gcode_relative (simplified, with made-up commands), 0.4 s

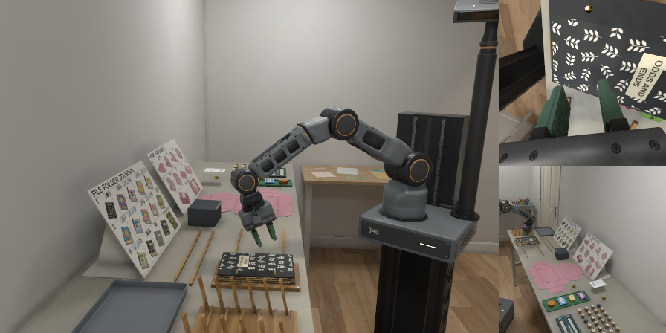R 508 -247 109, -21 28 -94, 78 -53 -33, 36. Base. Camera 1374 427 581, -74 -63 -22, -65 76 1

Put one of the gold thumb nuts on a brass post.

G91 G1 X0.0 Y-1.3 Z0.4
M100 (base) -37.6 1.3 -4.5
